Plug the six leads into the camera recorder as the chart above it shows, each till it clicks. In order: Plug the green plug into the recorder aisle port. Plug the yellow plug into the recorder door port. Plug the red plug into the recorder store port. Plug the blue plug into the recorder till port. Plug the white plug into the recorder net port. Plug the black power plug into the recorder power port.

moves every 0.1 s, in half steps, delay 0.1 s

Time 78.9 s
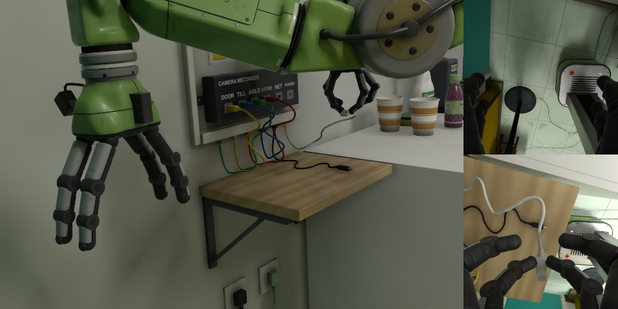C514 R569547549500600501582501443038t518473631i518527631m482513645r482487644e604499481 L467546381500600500557500582126t518574647i518426647m482426647r482574647e542501381

R460444513500608500500
R455448518500606500500
R450460521498606501500
R447472526498606501500e462482543
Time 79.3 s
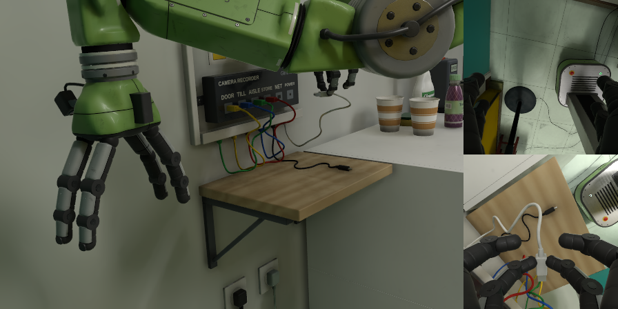C514 R560536553500600501519501402038t518473631i518527631m482513645r482487644e599496488 L467546381500600500557500582126t518574647i518426647m482426647r482574647e542501381

R444490531500602500500e463480541
R446502533500592500500
R454514529500578500500
R464520528502560501500
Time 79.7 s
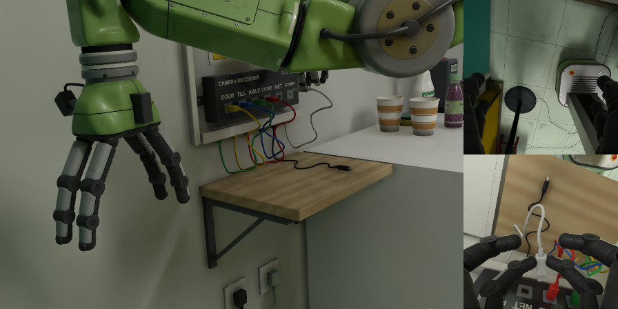C514 R548535559501600499452500412038t518473631i518527631m482513645r482487644e591493497 L467546381500600500557500582126t518574647i518426647m482426647r482574647e542501381

R475522521502540501500
R484518517501522502500
R490512509501510502500
R495508505
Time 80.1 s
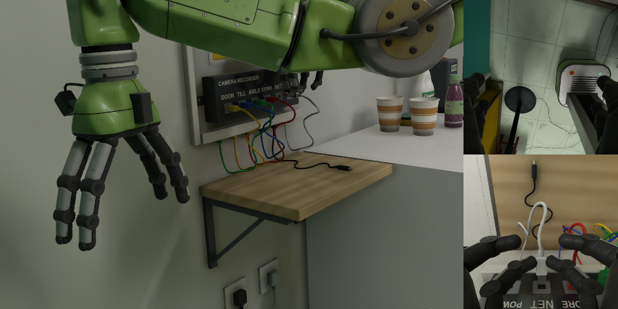C514 R543539564500600499431500428038t518473631i518527631m482513645r482487644e586496503 L467546381500600500557500582126t518574647i518426647m482426647r482574647e542501381

hold
hold
hold
R495500503
R488502509500502500500
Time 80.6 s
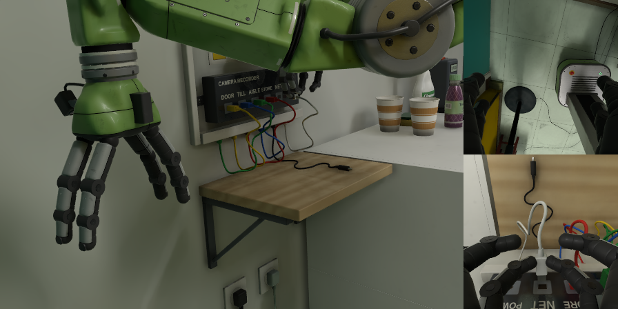C514 R542540564500600500430500428038t518473631i518527631m482513645r482487644e585497503 L467546381500600500557500582126t518574647i518426647m482426647r482574647e542501381

R488500509
R492498508
R495498505
R497498503
